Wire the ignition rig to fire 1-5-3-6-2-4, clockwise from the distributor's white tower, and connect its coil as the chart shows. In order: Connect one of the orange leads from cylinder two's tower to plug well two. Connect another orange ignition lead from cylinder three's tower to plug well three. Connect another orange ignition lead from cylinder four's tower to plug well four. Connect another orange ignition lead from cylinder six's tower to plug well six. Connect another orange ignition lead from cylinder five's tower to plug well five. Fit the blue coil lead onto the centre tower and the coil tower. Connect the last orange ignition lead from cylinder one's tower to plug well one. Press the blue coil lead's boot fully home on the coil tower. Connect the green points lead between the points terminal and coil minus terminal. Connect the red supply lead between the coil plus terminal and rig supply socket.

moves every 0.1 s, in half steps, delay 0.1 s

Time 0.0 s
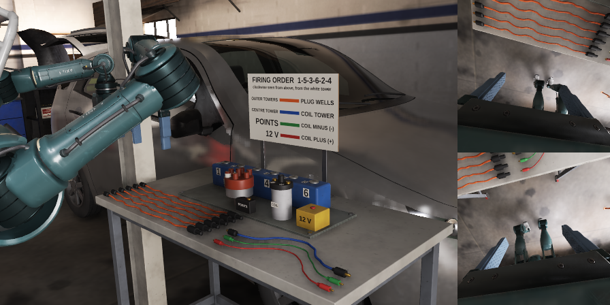C512 R457547501500600499568499427110e479505431 L409554590500600500569500428110e338512569

hold
R500494500 L500494500
R500480500e500482500 L500480500e500482500
R500464500e500464500 L500464500e500464500
R500454500e500454500 L500454500e500454500
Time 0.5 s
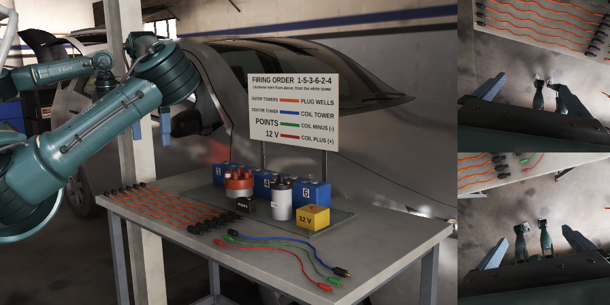C512 R457543501500600500568500427110e479501431 L409549590501600500569500428110e338508569

R500450500e499454501 L500450500e501454499
R500454500e499456501 L500454500e501456499
R500462500e500460500 L500462500e500460500
R500474500e503466500 L500474500e497466503
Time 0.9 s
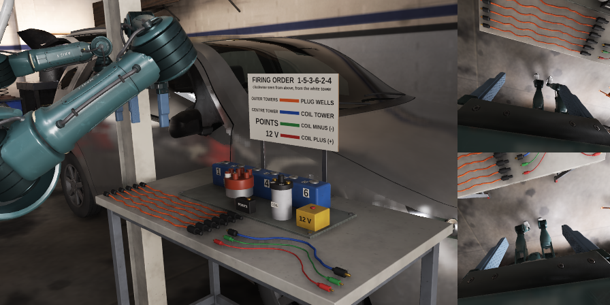C512 R457533501500600500568500427110e479491432 L409539590501600500569500428110e338498569

hold
hold
hold
R500498500
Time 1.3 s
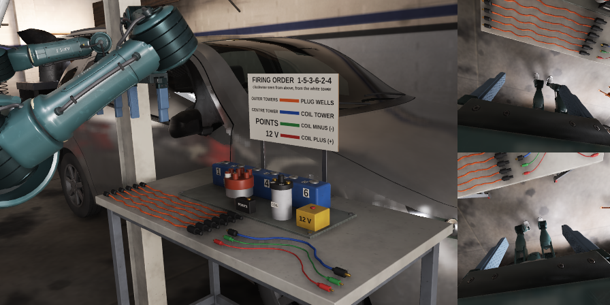C512 R457532501500600499568499427110e479489432 L409538590500600500569500428110e337496569

hold
B501501500
B508503500
B518506499
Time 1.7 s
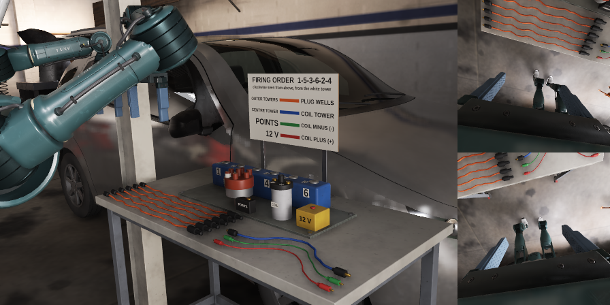C512 R457531502500600500568500427110e480489433 L409538591501600501569500428110e338496571

B528510499
B537514499
B546516498
B553519498
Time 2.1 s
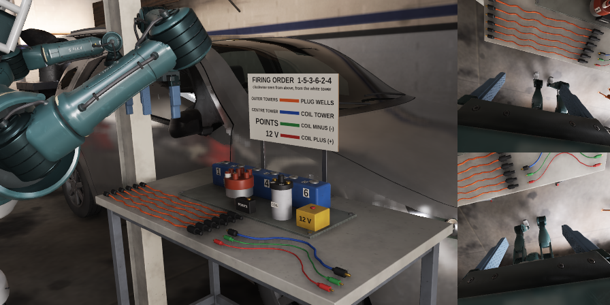C512 R465531517500600500568500427110e487489447 L417538606501600501569500427110e346496585

B557521498
B559522498
B562522498
B562522498
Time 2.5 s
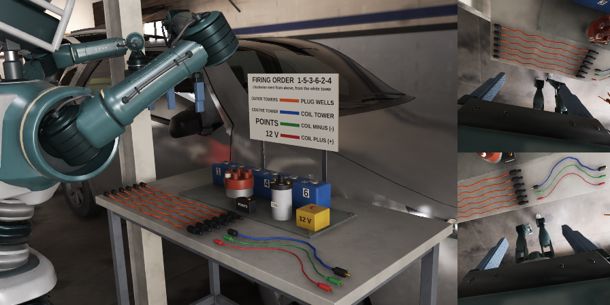C512 R478531541500600500568500426110e500489471 L431538630501600500568500427110e359496611

B559521498
B555520498
B550518498
B543516498
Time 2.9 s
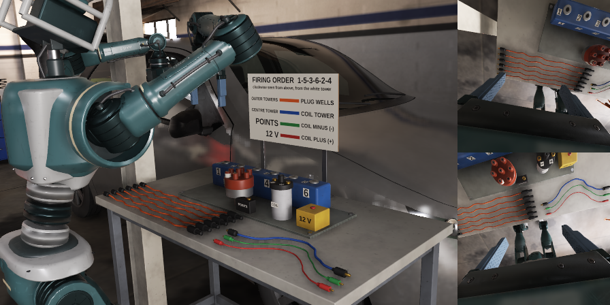C512 R491532564500600499567499426110e512489494 L444538654500600500568500427110e372496634

B535512498
B526509499
B515506500
B505502500
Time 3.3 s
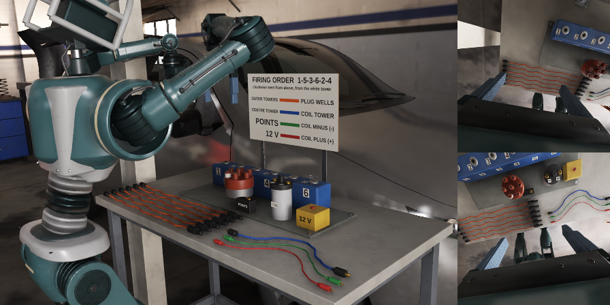C512 R497532575500600499567499426110e518489504 L451538665500600500568500426110e379496645

hold
hold
hold
hold
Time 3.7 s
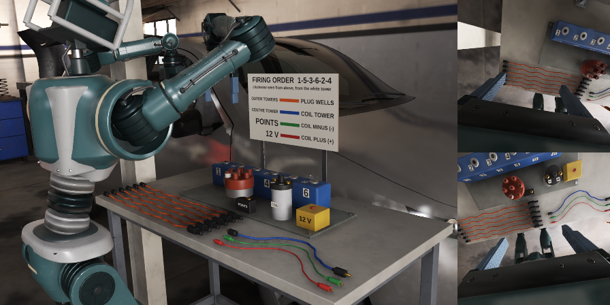C512 R497531574500600500567500426110e518489504 L450538664500600500568500426110e379496645

hold
hold
hold
hold
R492502503502502504460 L505504497498498496460
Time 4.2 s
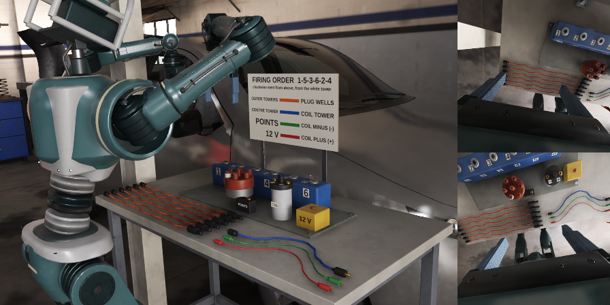C512 R497531575500600499567499426110e518489504 L450538664501600500568500426110e379496645

R479506509502504510460 L513510490495496493460
R460510516506506518460 L527518481490492487460
R444514523508512525460 L542524473486488480460
R420514529508518536460 L555528460478482473460
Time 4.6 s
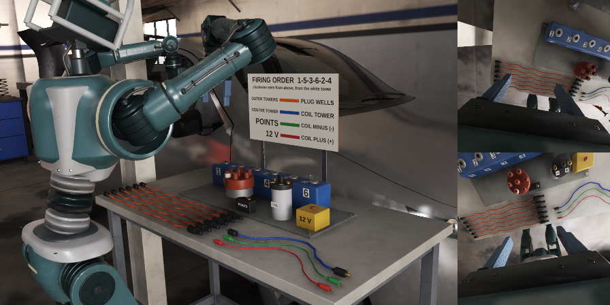C512 R489534578488599504562511422081e519492506 L456541661511599494571488431079e378499646

R402510534508524546460e508522518 L566530451471474467460
R388502538504532556460e508524518 L574528442463466463460
R383494541500540564463e510530519 L578520438456460462462
R386484544495546567500e510534519 L576510439449456464500
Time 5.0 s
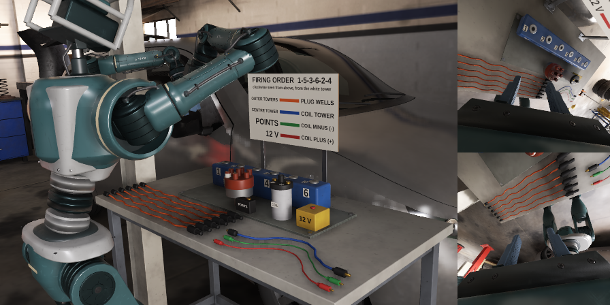C512 R465534586452587514533533411045e521497510 L472547649539588475577453457043e377506649

R394474546489550567500e508532518 L571502445443452464500
R410468549484552568500e507528517 L563496457440448469500
R429466552478556568500 L557488470438446473500
R446468556471560567500 L553486482435444478500
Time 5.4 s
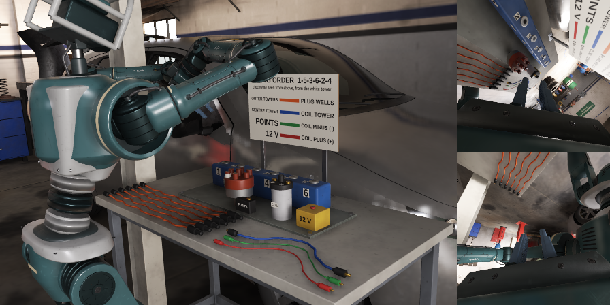C512 R445528597424558531479524405026e522503514 L486547639569561462569429513023e373514651

R463474558466560563500 L544488495433444482500e482522503
R479482564464562564500 L533492510432440484500
R495492564459564563500 L524498524431438485500
R513508561456566560500 L514508536430438490500
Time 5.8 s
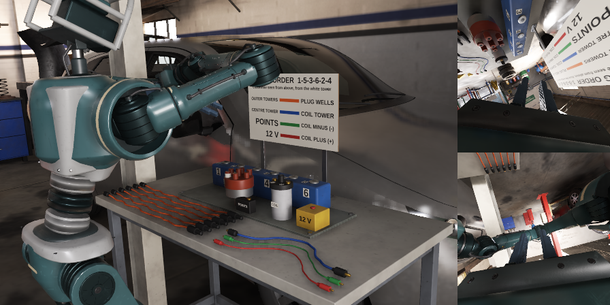C512 R440524610423533555437480425026e521504516 L494545640590534474542445572023e370518652

R528524559453568557500 L503516545430436492500
R539540552449568553500 L492526552431436494500
R548556542447570549500 L480540557432434497500
R557574528448572545500 L465554562435432499500e498480496
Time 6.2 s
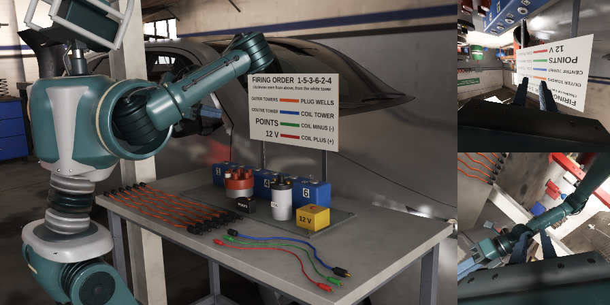C512 R448533621446531578430432478026e516493518 L493551651597524505497492600023e368514651

R565590514445574542500 L452566562438430502500e489508501
R566604494443574538500e444442523 L436580556441430504500e478540504
R566612475443576533500e434444528 L421590548441428507500e475546505
R566614451442576524500 L406594538447428510500
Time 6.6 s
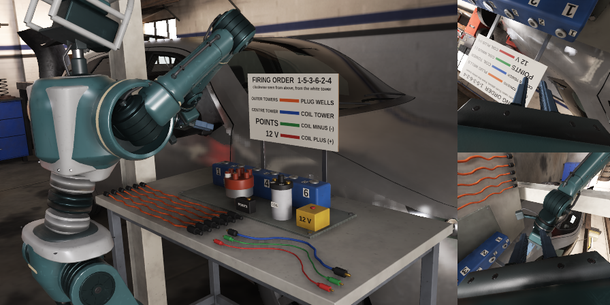C512 R462554621480554582460419543026e504481523 L479567663584537540448534578023e364519651

R564618431441576520500 L393596529451426511500
R553612417444572513500 L384590519459428514500
R544608403444568507500 L374590508463430516500e477532496
R530588410452558501500 L385574499473440516500
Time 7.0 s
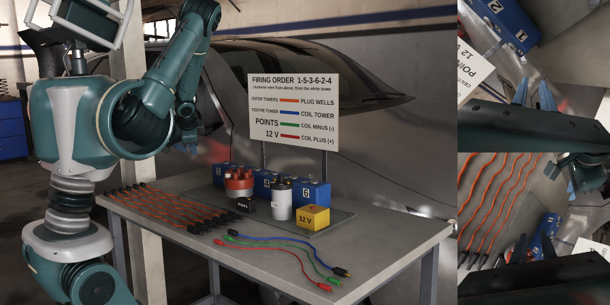C512 R474579603511583554505445583026e480471533 L454588668551561561415546525023e359526651

R519564426463546497500e384496545 L403556493481454516500
R515556431467540495500e468518531 L410546491485460514500
R511558423464540496500e540534527 L405542487486458517500
R505566396454550489500e572556536 L374528478486446525500
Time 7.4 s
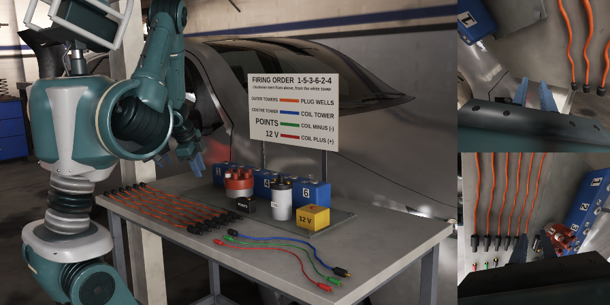C512 R478592587527593524533468589026e470473541 L432599665521574564408537489023e355529650

R501566374443558480500e573578547 L340512468488438532500
R494544376443552474500e560588547 L335502461494440534500
R488524389445546471500e548590542 L345500462498446536500
R485522416454536474500e529594543 L371504468501458533500
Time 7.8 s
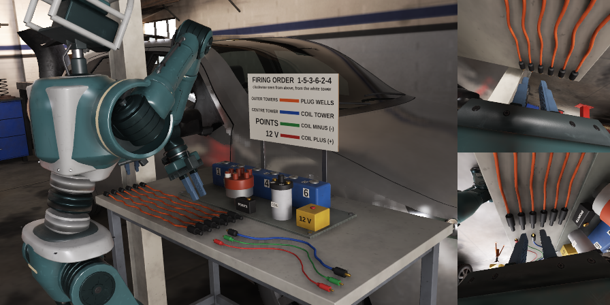C512 R477602561543586472563494577026e484491550 L398601657475577559416513448023e346530647

R480530441463526476500e512596545 L396516474502468528500
R480532465474516481500e507586535 L425544483503478521500
R483530483484510488500e507572522 L451560492503486515500
R487530497490506494500e510562513 L474546499e510522503
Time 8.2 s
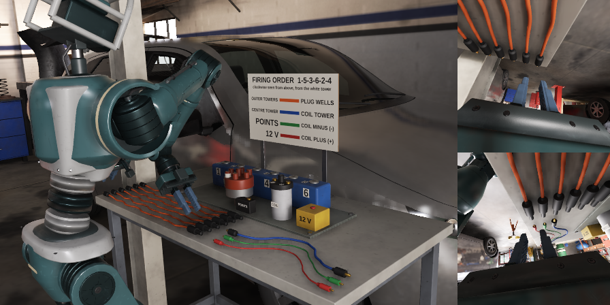C512 R473608551548571448573500568026e486510558 L380610653453570554425501433023e346533647

R490528505e512552508 L490522502e498516499
R495520506e513536500 L496510502500498500500e497506497
R497512503e513520498 L499504502
Re507510498
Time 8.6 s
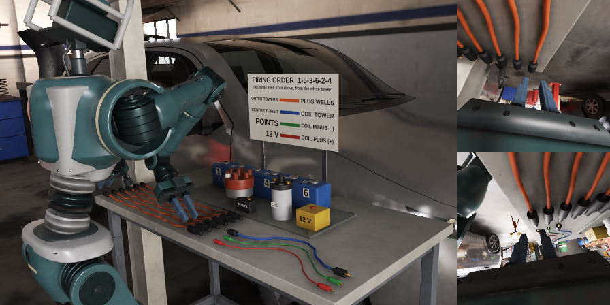C512 R472613552548569446574500567026e488518558 L379613654451569553426500432023e345535646

hold
hold
R503520503e508526499 L503516508
R506538505e515548497 L507532514
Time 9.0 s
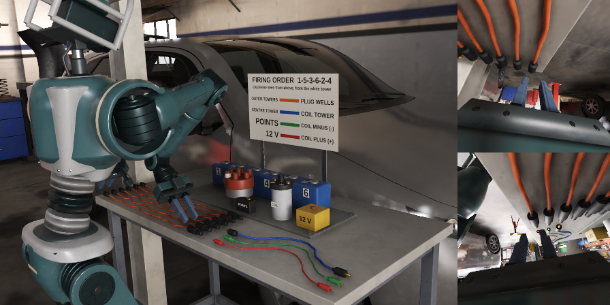C512 R472614553548569447574500567026e489521558 L379614654451569553426500432023e346536647

R505544504e518556494 L506538511
R502538501503500500500 L502532504
R500528500e515542492 L500524500e503506503
R500520500e513538490 L500518500e513504503
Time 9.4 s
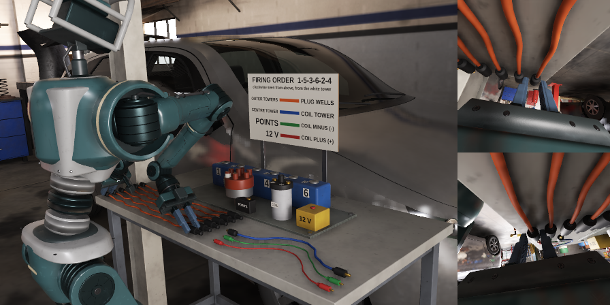C512 R472622553549570447574500567025e493531557 L380621656451569553426500432023e350539648

R500514500500500500500
L500504500
R500514500502500501475 L500504500498500499477
hold
